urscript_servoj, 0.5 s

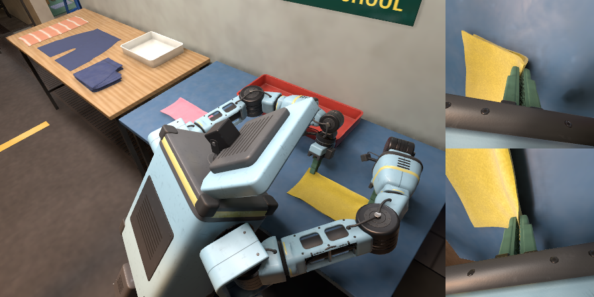R joints 135 21 -100 60 107 -107 -70, 598 -198 39, -32 -13 -94, 88 32 -35, 4. L joints 134 13 -95 75 -61 92 -8, 520 17 40, -34 -11 -93, 88 32 -36, 4. Torso joints 259. Base. Camera -39 -564 945, 24 68 -70, 90 -43 -11
servoj([2.3503, 0.3611, -1.7439, 1.0546, 1.8639, -1.8758, -1.2279]) # right
rq_move(246) # right
servoj([2.3335, 0.2235, -1.6617, 1.3044, -1.0664, 1.6112, -0.1460]) # left
rq_move(246) # left
set_torso([0.259])
set_base([0.000, 0.000, 0.0000])

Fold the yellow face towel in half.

servoj([2.3252, 0.3030, -1.7524, 0.9479, 1.8496, -1.8926, -1.2786]) # right
rq_move(255) # right
servoj([2.3078, 0.2169, -1.6632, 1.2501, -1.0664, 1.6191, -0.1946]) # left
rq_move(255) # left
